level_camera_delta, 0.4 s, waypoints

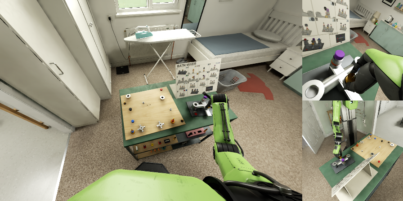R 446 646 442, -7 99 10, 82 0 58, 12, tips 16 28 125, 16 66 126, 7 44 70, -10 42 61. Base. Camera 734, 0 80 60, 100 0 0

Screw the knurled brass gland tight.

R500501499500500500505t489498500i508503500m500500499r500500500 B500500500
